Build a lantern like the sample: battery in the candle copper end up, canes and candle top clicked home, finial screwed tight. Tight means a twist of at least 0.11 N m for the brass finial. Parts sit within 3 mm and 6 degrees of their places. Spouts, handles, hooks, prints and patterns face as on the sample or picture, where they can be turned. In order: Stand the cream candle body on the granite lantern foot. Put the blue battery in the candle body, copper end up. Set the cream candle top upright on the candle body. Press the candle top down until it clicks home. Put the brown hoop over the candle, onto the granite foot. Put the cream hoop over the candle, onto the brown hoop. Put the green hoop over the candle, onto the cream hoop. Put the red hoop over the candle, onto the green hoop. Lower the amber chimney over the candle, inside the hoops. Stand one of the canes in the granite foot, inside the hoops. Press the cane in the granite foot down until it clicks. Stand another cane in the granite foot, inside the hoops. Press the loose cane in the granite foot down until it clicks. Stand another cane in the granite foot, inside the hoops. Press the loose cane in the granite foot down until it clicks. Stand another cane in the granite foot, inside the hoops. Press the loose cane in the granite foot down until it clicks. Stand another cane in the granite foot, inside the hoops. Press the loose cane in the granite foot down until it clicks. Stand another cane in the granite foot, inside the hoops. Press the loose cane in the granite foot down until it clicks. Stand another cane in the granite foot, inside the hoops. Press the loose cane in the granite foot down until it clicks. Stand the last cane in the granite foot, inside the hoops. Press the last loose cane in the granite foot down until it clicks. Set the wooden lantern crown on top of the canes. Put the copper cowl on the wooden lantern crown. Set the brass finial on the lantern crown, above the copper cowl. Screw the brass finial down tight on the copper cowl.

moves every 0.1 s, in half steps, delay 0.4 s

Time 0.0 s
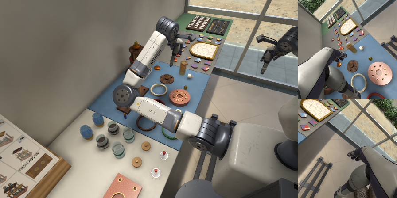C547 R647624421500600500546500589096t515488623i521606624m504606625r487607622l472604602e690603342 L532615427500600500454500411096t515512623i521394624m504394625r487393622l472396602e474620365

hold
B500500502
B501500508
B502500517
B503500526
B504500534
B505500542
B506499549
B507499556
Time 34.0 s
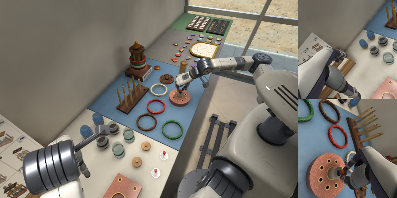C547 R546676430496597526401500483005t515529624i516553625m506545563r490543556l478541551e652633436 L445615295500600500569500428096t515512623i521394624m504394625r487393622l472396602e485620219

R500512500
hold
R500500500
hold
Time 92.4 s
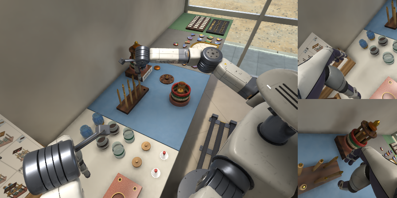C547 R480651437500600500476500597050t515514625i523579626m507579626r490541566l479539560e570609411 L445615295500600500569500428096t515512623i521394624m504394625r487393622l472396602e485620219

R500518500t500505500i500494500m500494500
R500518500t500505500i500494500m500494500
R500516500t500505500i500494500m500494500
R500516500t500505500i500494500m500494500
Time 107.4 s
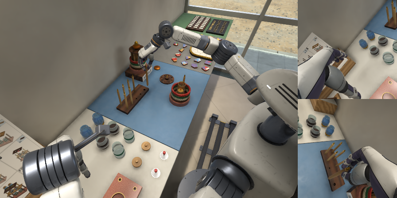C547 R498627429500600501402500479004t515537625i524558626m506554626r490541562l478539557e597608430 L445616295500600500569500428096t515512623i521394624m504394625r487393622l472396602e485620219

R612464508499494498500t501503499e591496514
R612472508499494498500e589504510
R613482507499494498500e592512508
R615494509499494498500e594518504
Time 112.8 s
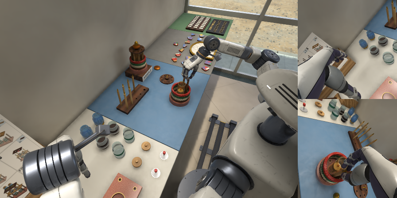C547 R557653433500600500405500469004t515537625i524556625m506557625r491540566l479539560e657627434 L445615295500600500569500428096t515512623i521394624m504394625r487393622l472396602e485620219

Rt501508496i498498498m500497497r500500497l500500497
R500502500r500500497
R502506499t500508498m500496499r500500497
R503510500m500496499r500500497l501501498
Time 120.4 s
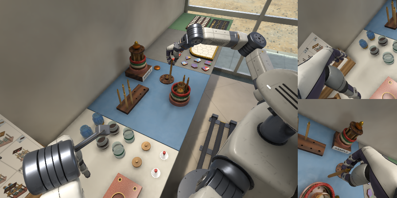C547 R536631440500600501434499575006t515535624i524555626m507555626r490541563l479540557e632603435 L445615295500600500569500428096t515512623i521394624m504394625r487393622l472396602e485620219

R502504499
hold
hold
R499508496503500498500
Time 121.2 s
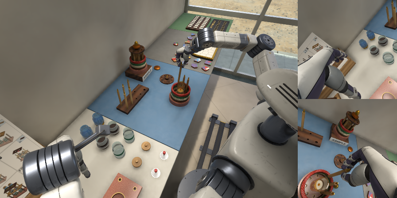C547 R544635439501600501437499577006t515535624i524555626m507555626r490541563l479540557e639605435 L445615295500600500569500428096t515512623i521394624m504394625r487393622l472396602e485620219

R500570500e508522504
R498560501
R500544503
R500526503
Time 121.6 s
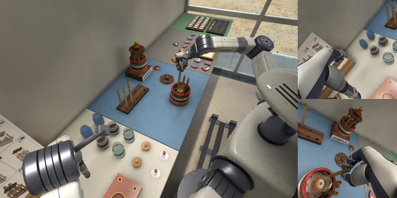C547 R544644438502600503437499577006t515535624i524555626m507555626r490541563l479540557e640609436 L445615295500600500569500428096t515512623i521394624m504394625r487393622l472396602e485620219

R500516503
R500510500
R500510500
R498510501
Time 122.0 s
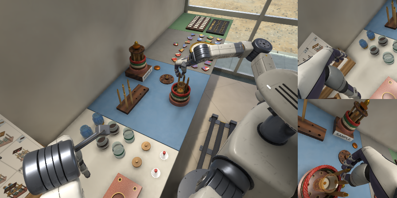C547 R544654439502600503437499577006t515535624i524555626m507555626r490541563l479540557e640612436 L445615295500600500569500428096t515512623i521394624m504394625r487393622l472396602e485620219

R500510503
R500506503
hold
hold
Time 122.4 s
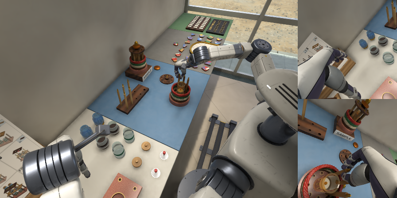C547 R544656439502600503437499577006t515535624i524555626m507555626r490541563l479540557e640613436 L445615295500600500569500428096t515512623i521394624m504394625r487393622l472396602e485620219

hold
R500502500t500501500i500499500m500499500
R500502500497500500500t500501500i500499500m500499500
R500494500497500502500t500498500i500502500m500502500
R501482502495500503500t500496500i500505500m500505500
R503478500t500496500
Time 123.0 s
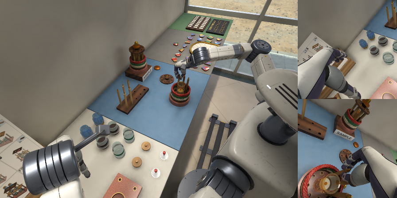C547 R544657439502600503437499577006t515535624i524555626m507555626r490541563l479540557e640614437 L445615295500600500569500428096t515512623i521394624m504394625r487393622l472396602e485620219

R502480499498500501500t500498500i500505500m500505500
R502488499t500501500r500500501l500500501
Ri500501500r500500502
R500500500m500500499l500500501
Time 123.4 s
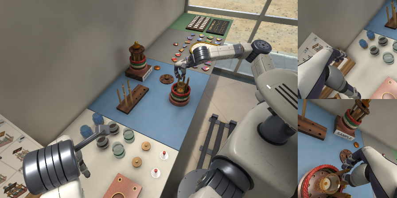C547 R544655439501600500437500577012t515532625i524558626m507558626r490541563l479540557e641613436 L445616295500600500569500428096t515512623i521394624m504394625r487393622l472396602e485620219

Rl500500501
Rr500500501
Rt500506500i500493500m500495500
hold
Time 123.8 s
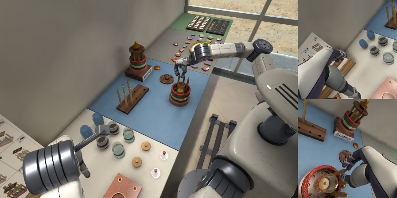C547 R544653439500600500437500577015t515532625i524562626m507562626r490541565l479540558e642613436 L445616295500600500569500428096t515512623i521394624m504394625r487393622l472396602e485620219

Rt500506499i500493499m500495500
Rt500506499i499494499m500495500
Rt500505500m500495500
Rt500500499i500499500m500499500
Rt500504498i499498499m499498498r500500499l501500499
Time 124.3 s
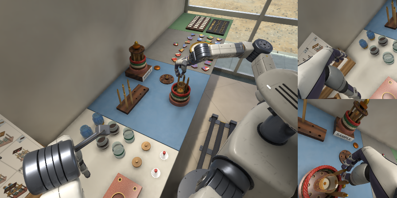C547 R544653439500600500437500577003t515537625i524555626m507557625r490541566l478540559e641613436 L445615295500600500569500428096t515512623i521394624m504394625r487393622l472396602e485620219

Rt500507497m499497498r500500497l501500497
R500502500i499497499
R498506501m500496498r500500497
R498512501r500500497l500500498
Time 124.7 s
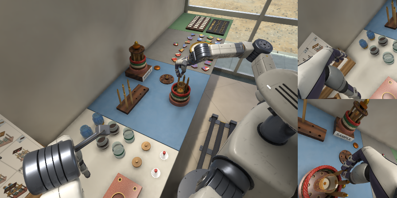C547 R544653439500600500437500577000t515539624i524552625m506555625r490541565l479540559e641613436 L445615295500600500569500428096t515512623i521394624m504394625r487393622l472396602e485620219

R498518501l500500498
R500522500m500497499r500500497l500500498
R501526502l500501498
R501528502
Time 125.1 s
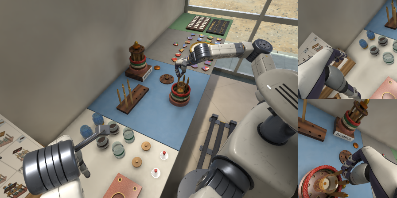C547 R544653439500600500437500577000t515540624i524552625m506555625r490540562l479540556e641613436 L445615295500600500569500428096t515512623i521394624m504394625r487393622l472396602e485620219

Rr500501498l500501498
R502518503
R501502502
R500484503r500501499e500484497
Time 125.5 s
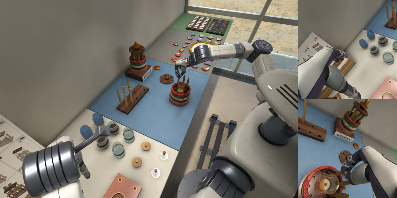C547 R543654439499600501437498577000t515540624i523551625m506555625r490540559l478541553e641614436 L445615294500600500569500428096t515512623i521394624m504394625r487393622l472396602e485620219

R498464501
R500458500
R500470500i499497499
Rt501503499i500498499
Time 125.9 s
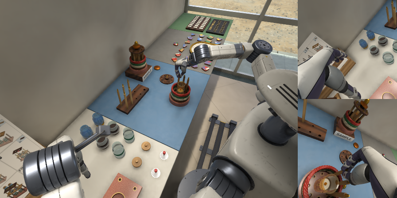C547 R544653439501600500437500577000t515539624i523551625m506554625r490542557l478541552e641613436 L444616295500600500569500428096t515512623i521394624m504394625r487393622l472396602e485620219

Rt501504499
hold
R499498498t501503499
R489494495500496500500t501498500i500503500m500503500r500500502l501500502
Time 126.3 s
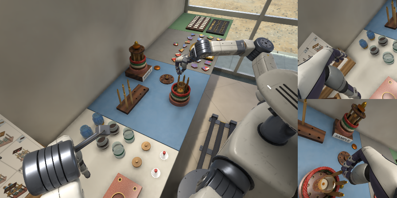C547 R543648439500600500437500577000t515542623i523551625m506552624r490542557l478541552e641610436 L445615295500600500569500428096t515512623i521394624m504394625r487393622l472396602e485620219

R473488493500488500500t500489501i501511501m500511501r500500504l501499504
R445488485500478500500t500484501i500516501m500515501r500499508l500498506
R422488477500468500500t500485501i500514500m500513501l500499505
R406492472500462500500r500499504l500499504
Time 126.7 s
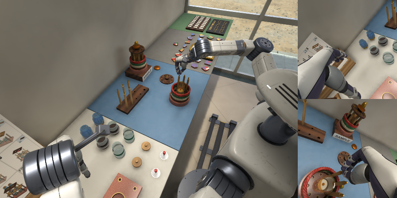C547 R543647439500600500436500577000t515542623i524551625m506553624r490542558l478541552e640610436 L445615295500600500569500428096t515512623i521394624m504394625r487393622l472396602e485620219

R399494469500460500500e422492497
R398498467498460501500
R399498469500460503500
R397500470501460502500
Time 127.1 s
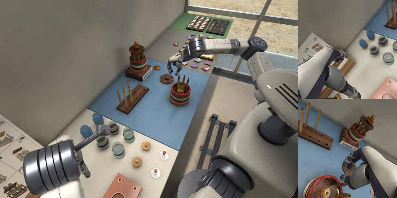C547 R526645434501600500420501560028t515525624i524568625m506569626r490541565l479539559e629609436 L445615295500600500569500428096t515512623i521394624m504394625r487393622l472396602e485620219

R397500470501460502500
R396504468500460500500
R399504469498460501500e407512470
R399506469501458502500e404512463
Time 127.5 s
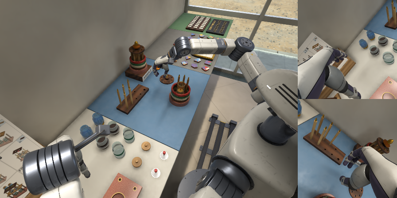C547 R509645429500600500408500539029t515525624i524568625m506569626r490540566l479539560e612609435 L445615295500600500569500428096t515512623i521394624m504394625r487393622l472396602e485620219

R400506471501460502500e403516454
R403510471501462502500e399522445
R410512474501464502500e403520437
R432516480501472502500
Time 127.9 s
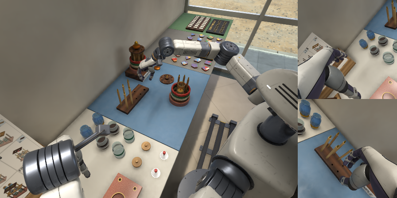C547 R488645423501600500401501511029t515525624i524568625m506569626r490540566l479539560e592612428 L445615295500600500569500428096t515512623i521394624m504394625r487393622l472396602e485620219

R457514489501482502500
R480510497
hold
hold
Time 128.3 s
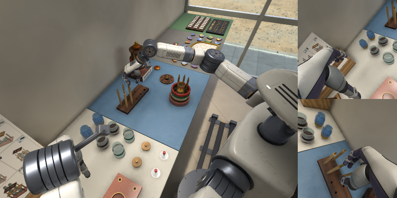C547 R469648417501600500401501486029t515525624i524568625m506569626r490540566l479539560e574616416 L444616295500600500569500428096t515512623i521394624m504394625r487393622l472396602e485620219

hold
hold
R501514502t500506500i500496500m500495500
R501530502
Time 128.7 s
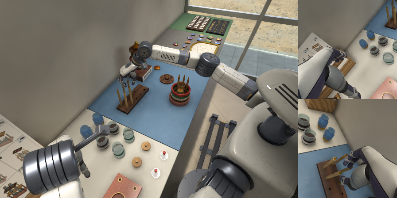C547 R468649416500600500401500483029t515525624i524568625m506569626r490540566l479539560e571617414 L445615295500600500569500428096t515512623i521394624m504394625r487393622l472396602e485620219

R503546500i500496500m500494500
R500546500t500504500i500496500m500494500
R500538500t500504500i500496500m500494499
R500526500t500504500i500496500m500494499
R500514500t500504500i500496500m500495500
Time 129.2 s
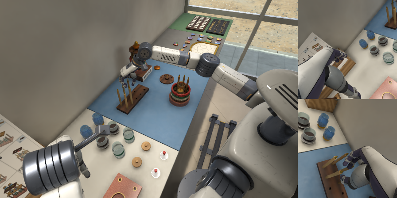C547 R468653417500600501401500483020t515530624i524565625m506565626r490540566l479539560e571620415 L445615295500600500569500428096t515512623i521394624m504394625r487393622l472396602e485620219

Rt500504500i500496500m500496500
Rt500504500i500496500m500496500
Rt499500500i500495500m500495500
Rt500502499i499499500m500499500
